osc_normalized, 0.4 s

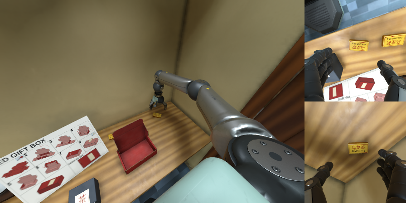R 657 -426 913, 8 -10 -99, 72 69 -1, 101, tips 0 -61 145, 23 59 147, 0 58 147, -23 58 147. L 307 380 917, 12 -6 -99, 38 92 -1, 102, tips 0 61 145, 23 -59 147, 0 -59 147, -23 -59 147. Base. Camera 130 -43 1549, 64 -39 -66, -52 -86 0

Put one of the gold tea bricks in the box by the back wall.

[-0.004, -0.001, 0.004, 0.000, 0.000, 0.000, -0.61, 0.000, 0.000, 0.000, 0.000, 0.000, 0.000, 0.000, 0.000, 0.000, 0.000, 0.000, 0.000, -0.005, 0.000, 0.002, 0.000, 0.000, 0.000, -0.62, 0.000, 0.000, 0.000, 0.000, 0.000, 0.000, 0.000, 0.000, 0.000, 0.000, 0.000, 0.000, 0.122, 0.000, 0.000]
